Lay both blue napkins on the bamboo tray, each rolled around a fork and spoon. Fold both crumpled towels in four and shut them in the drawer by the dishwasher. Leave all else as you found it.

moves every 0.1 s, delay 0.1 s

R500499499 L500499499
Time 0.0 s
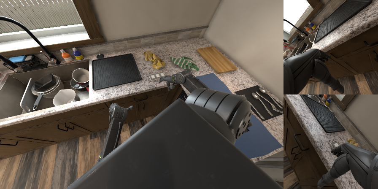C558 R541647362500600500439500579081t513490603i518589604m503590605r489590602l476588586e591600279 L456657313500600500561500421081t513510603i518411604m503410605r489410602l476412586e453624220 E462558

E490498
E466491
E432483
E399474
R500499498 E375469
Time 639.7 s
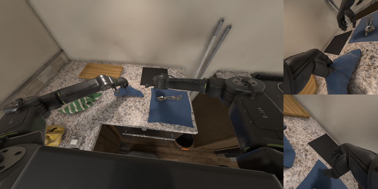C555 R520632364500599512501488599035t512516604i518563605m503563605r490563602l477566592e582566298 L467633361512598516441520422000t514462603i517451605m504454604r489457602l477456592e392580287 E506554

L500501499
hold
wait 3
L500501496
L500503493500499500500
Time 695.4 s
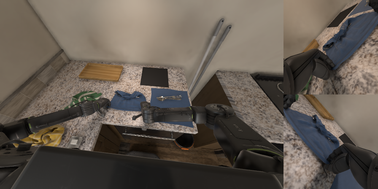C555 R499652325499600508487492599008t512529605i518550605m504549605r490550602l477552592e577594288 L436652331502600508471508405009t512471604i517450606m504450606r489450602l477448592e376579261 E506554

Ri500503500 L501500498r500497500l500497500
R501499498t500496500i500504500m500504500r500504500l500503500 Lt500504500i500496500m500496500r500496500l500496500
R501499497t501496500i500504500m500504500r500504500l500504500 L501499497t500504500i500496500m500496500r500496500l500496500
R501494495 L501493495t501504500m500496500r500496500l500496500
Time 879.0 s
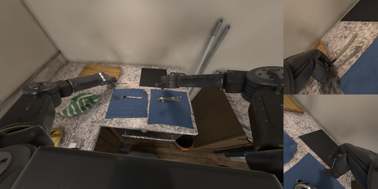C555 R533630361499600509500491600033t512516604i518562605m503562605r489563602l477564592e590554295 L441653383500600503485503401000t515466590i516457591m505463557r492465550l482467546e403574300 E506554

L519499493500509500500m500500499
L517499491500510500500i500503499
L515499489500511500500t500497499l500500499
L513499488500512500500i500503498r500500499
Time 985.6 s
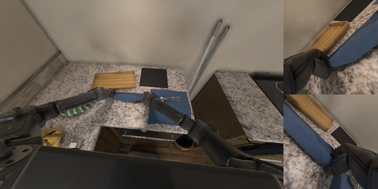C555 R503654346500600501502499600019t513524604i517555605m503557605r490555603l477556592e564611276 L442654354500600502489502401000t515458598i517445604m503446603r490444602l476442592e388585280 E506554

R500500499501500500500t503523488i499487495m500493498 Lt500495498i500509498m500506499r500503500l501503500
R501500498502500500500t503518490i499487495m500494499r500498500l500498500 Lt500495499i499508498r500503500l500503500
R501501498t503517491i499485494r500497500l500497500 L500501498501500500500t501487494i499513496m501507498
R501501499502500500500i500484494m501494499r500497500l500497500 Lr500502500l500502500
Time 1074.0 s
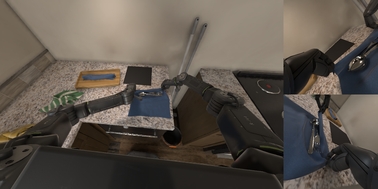C555 R543654374494600504416493554000t515543600i523547604m504546604r489544602l477545592e577582295 L482643361504594534490535407000t516457600i518449607m504461601r490459602l477458592e411599290 E506554

Rr500499500
R500502498l500499500
Rt504521486i496482492
hold
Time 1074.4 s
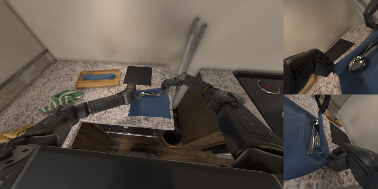C555 R543654374494600504416493554000t513543600i520548605m503546604r489543602l477545592e577582295 L482643361504594534490535407000t516457600i518449607m504461601r490459602l477458592e411599290 E506554

hold
R500499498
R500496497501501500500t504522486
R501491497502501500500
R501487496504502500500m501492497
R501484494505502499500
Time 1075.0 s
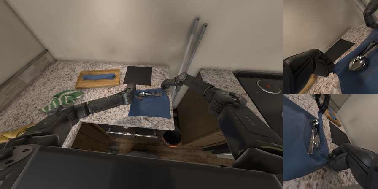C555 R543653373494600505417493555000t513544600i520548605m503546604r489543602l477544592e580581294 L482643361504594534490534407000t516457600i518449607m504461601r490459602l477458592e411599289 E506554

R501484492505503499500m501492496r500499500
R501484491506503499500i496481491
R501486488506503500500
R501488487507503500500
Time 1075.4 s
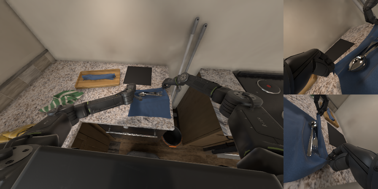C555 R544648372496599511418490557000t513544600i520548605m504546604r489542602l477544592e588577291 L482643361504594534490534407000t516457600i518449607m504461601r490459602l477458592e411599290 E506554

R500489485507504501500
R500491484506504500500
R500492483506504500500
R500494482505504500500
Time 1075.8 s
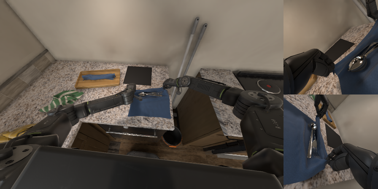C555 R544645368497598519421486559000t513544600i521548605m504546604r489542602l477544592e595572288 L482643361504594534490534407000t516457600i518449607m504461601r490459602l477458592e411599289 E506554

R499495481505503501500
R498497480504503501500e510488495
R496498480504503501500e511500490
R496499481503503501500e512513484
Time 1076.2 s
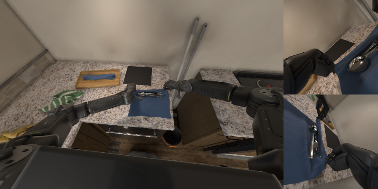C555 R545643363497597525423482561000t513544600i521548605m504546604r489542602l477544592e600566286 L482643361504594534490534407000t516457600i518449607m504461601r490459602l477458592e411599290 E506554

R497499484503503501500e512521480
R498499488503503501500e509518483
R499499491
hold
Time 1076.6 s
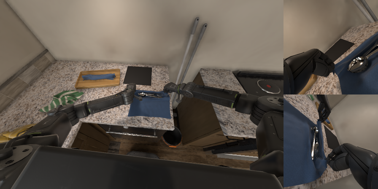C555 R544643358497596529426479563000t514544600i521548605m504546604r489542602l477544592e604571280 L482643361504594534490534407000t516457600i518449607m504461601r490459602l477458592e411599290 E506554

hold
R499500498501500500500
hold
hold
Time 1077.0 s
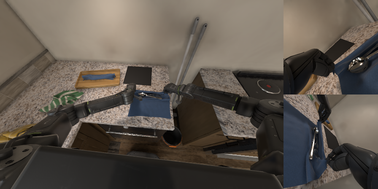C555 R544643357497595530426478564000t514544600i521548605m504546604r489542602l477544592e605573278 L482643361504594534490534407000t516457600i518449607m504461601r490459602l477458592e411599290 E506554

hold
R500499499
hold
R499499497500501500500 L499500498
R499499495501501500500 L499500496
R498500491501502500500 L499500493501500500500
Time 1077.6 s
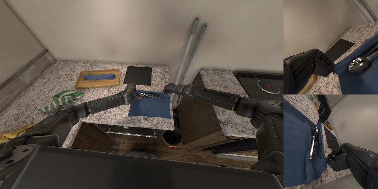C555 R544643357497595530426478564000t514544600i521548605m504546604r489542602l477544592e605573278 L482643361504594534490534407000t516457600i518449607m504461601r490459602l477458592e411599290 E506554

R498500487502503500500 L499499490502500500500
R497501484503503500500 L499500488503500500500
R498501483504504501500 L498501486
R498502483504504501500 L498502486503500499500
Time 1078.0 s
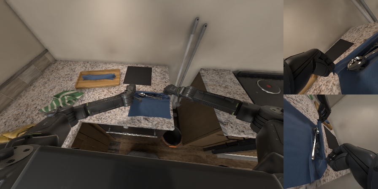C555 R543643353498595532428477565000t514544600i521548605m504546604r489542602l477544592e607577273 L482643359503593536490536407000t516457600i518449607m504461601r490459602l477458592e410600288 E506554

R499502484504504501500m500491496 L498502486503500499500
R498503484504504501500 L498503485503500499500
R498503484504504501500 L498503485503500500500
R498504484503504501500t504522485l500499500 L498504485504500500500
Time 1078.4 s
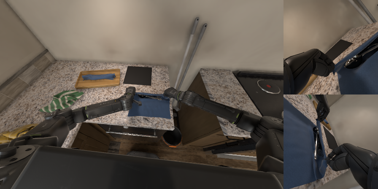C555 R543644349499593536431473567000t513544600i521548605m503546605r489542602l477544592e608584267 L482644355504592539491539408000t516457600i518449607m504461601r490459602l477458592e408601285 E506554

R498504484503504501500 L498504485504500500500
R498505485503504501500 L498505485504500499500
R498505485503504501500 L498506486503500499500
R498506485503503501500 L499506487503500499500
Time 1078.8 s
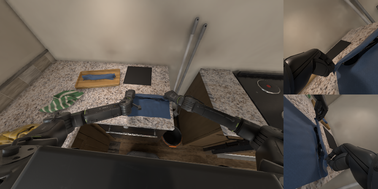C555 R542645344499592539435470570000t513544600i521548605m503546605r489542602l477543592e608589260 L481646350504590543490543410000t516457600i518449607m504461601r490459602l477458592e407603282 E506554

R498507485503503501500 L499507488503500500500
R498508487 L499507489503500500500e499503495
R498508488502502501500 L499508489503500500500e499502496
R499506490502502500500 L499507491
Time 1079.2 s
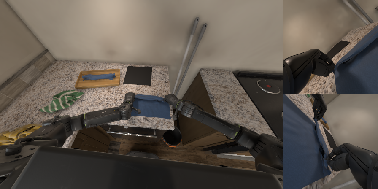C555 R542648339500591542438467571000t513544600i521548605m503546605r489542602l477543592e608593255 L481648346505589546491546412000t516457600i518449607m504461601r490459602l477458592e406605279 E506554

R499505492 L499505493
R499503494501501500500 L499503496501500500500
hold
hold
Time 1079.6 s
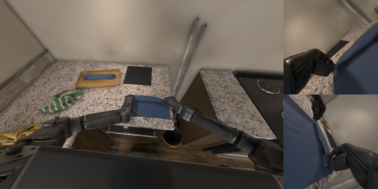C555 R541650337500590544439466571000t513544600i521548605m503546605r489542602l477543592e607596252 L481650344505588547491548413000t516457600i518449607m504461601r490459602l477458592e406605278 E506554

R500500499
hold
hold
hold
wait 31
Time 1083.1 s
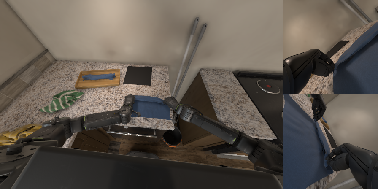C555 R541650337500590544439465571000t513544600i521548605m503546605r489542602l477543592e607596251 L480650344505588548491548413000t516457600i518449607m504461601r490459602l477458592e406605278 E506554

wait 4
Rt504520487i496482492m501492496 L499500498t501479487i498524489l500499500
R500500499t502509496i496488496m501496498r500503500l500503500 Lt499491496i499517494m500497502r499497500l499496500
R500501499t500493502i498497499m501501500r500507500l500504500 L499501499t497508502i499505497m499491503r500493500l500494500
R500502499t501486504i499500500m500503501l500506500 L500501499t496513504i499503499m499491504l500491500
Rt500481504i499502499m501507500r500507500l500508500 L500502499t495520504i499498498m499486503r500491500l500490500
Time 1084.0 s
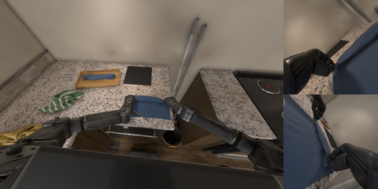C555 R541650337500590544439465571000t512541601i518550606m503547605r489546602l477546592e607596251 L480651344505588548491548413000t516459601i518449606m504458603r489455602l476454592e406605278 E506554

Ri500501499m500504500r500503500l500505500 Li499500499m500491502r500495500l500495500
Rt500491501i500505500m500506500r500506500l500507500 Lt499510501i500495500m500493501r500493500l500494500
R500500499t500497500m500503500 Lt500503500m500497500r500495500
hold
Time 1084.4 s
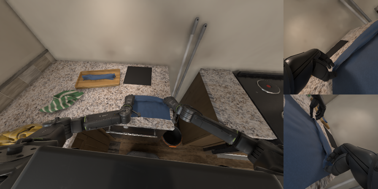C555 R542651337500590544439465571016t512524605i518552605m503553605r489552602l477554592e607596251 L480651344505588548491548413018t512477605i517448605m503446606r490447602l476445592e406606278 E506554

hold
Li500499500
Rt500498500i500503500m500502500r500503500l500503500 L499499498t500501500i500498500m500499500r500499500l500499500
R500497497t500497500m500503500 L499499495
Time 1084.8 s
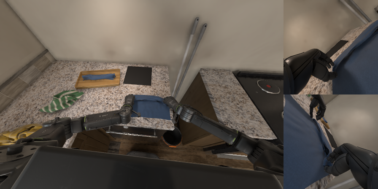C555 R542651337500590544439465571018t513524604i517554605m503554605r489555602l477556592e607596251 L480651344505588548491548413019t512477605i518445605m503445605r490445602l476443592e406606278 E506554

R501495494 L499498490i500498500m500499500r500498500l500498500
R503491489t500497500i500503500m500503500r500503500l500503500 L498496484
R505487486 L498494481t500502500i500498500m500498500r500498500l500498500
R504484486499503502500t500498500i500502500m500502500 L497490483498500500500i500499500
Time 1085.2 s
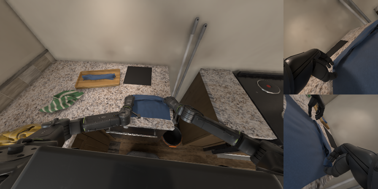C555 R542649335500590544439465571024t512521604i517558605m503558605r489559602l477560592e608596250 L480651341505588548491548413022t512477605i518443605m503444605r490443602l476441592e405606276 E506554

R504483488497506503500l500501500 L498487487495500500500i500499500l501498500
R502484491495510504500i500501500l500501500 L499483492492500500500i500499500r500499500
R502486494494512505500 L499481496490500501500t500501500m500499500
R500488496494512505500 L500482498490500501500
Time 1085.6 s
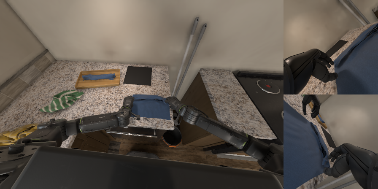C555 R544644331500591540446466577027t512520604i517559605m503559605r489560602l477561592e611593248 L480646337505590543491543410025t512479605i518442605m503442605r489441602l477439592e403605276 E506554

R500491497495510504500e500499503 L500485499492500501500
R499494498 L500491499495500501500
R500497499499503501500
hold
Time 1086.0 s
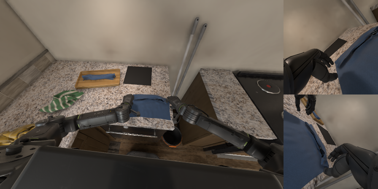C555 R544641330500594535456468584028t512520604i517560605m503559605r489560602l477562592e611593248 L480642336504594535490535407026t512480605i518441605m503441605r489441602l477439592e402602278 E506554

hold
hold
hold
hold
B499500500
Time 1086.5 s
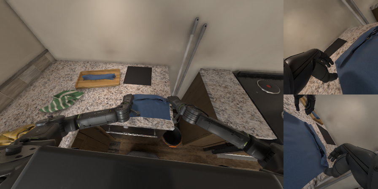C555 R544641330500593536456468584028t512520604i517560605m503559605r489560602l477562592e611593248 L480642336503594534490534407026t512480605i518441605m503441605r489441602l477439592e402602278 E506554

B490500500
B475499500
B461499500
B454499500
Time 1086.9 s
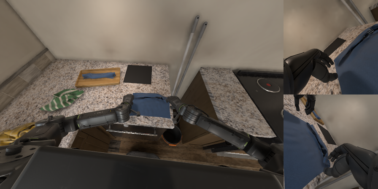C555 R544642329500594535456469584028t512520604i517560605m503559605r489560602l477562592e611593246 L479642334503594534490534406026t512480605i518441605m503441605r489441602l477439592e402602277 E506554

B456499500
B468499500
L500502505
hold
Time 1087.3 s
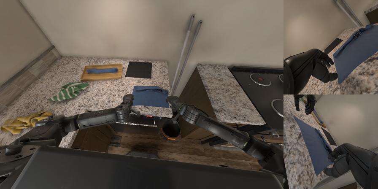C554 R544640332500593536456467584028t512520604i517560605m503559605r489560602l477562592e611593252 L480641338504594535490535407026t512480605i518441605m503441605r489441602l477439592e403603283 E506554

hold
hold
hold
hold
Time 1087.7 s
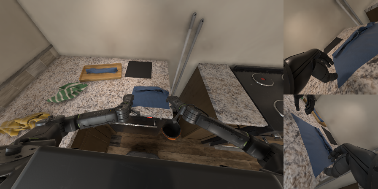C555 R544642330500594535456468584028t512520604i517560605m503559605r489560602l477562592e611593246 L479642335503594534490534406026t512480605i518441605m503441605r489441602l477439592e402602277 E506554

hold
hold
hold
hold
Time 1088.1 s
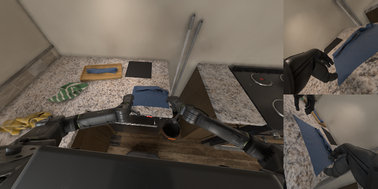C555 R544641331500593536456468584028t512520604i517560605m503559605r489560602l477562592e611593248 L480642336503594534490534407026t512480605i518441605m503441605r489441602l477439592e402602279 E506554

hold
hold
Rt500499500r500501500
R499500501498502501500m500501500 L499500500499500500500t501501500i500499500m500499500r500499500l500499500
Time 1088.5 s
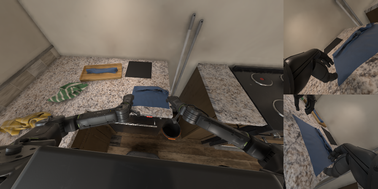C555 R544641330500593536456468584028t512520604i517560605m503559605r489560602l477562592e611593248 L480642336504594534490535407026t512480605i518441605m503441605r489441602l477439592e402602278 E506554

R499501503495504502500t500498500i500501500m500502500r500502500l500501500 L499500502497500500500t501502500i500498500m500498500r500498500l500498500
R499502504492507503500 L499501503494501501500
R499503505490510504500t500498500i500502500m500502500l500502500 L499503503492501501500t500502500i500498500m500498500r500498500l500498500
R499505505489512504500m500501500r500501500 L499505503490501501500t500502500
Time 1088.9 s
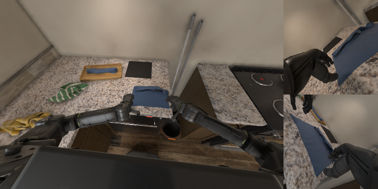C555 R544642331499595530461472588030t512518604i517561605m503561605r489562602l477562592e610593249 L479642337503595530490531405029t513481605i518440605m503439605r489439602l477438592e402602279 E506554

R498506506488513504500t500498500i500502500m500501500r500502500l500502500 L499506503490501501500t500502500i500498500m500498500r500498500l500498500
R498508505489513503500m500501500 L499507503490502501500t500502500
R498509505489514502500t501498500i500502500m500502500r500502500l500502500 L499508502490503501500t500502500i500498500m500498500r500498500l500498500
R498510504489514502500 L499510502489503501500t500502500i500498500r500498500
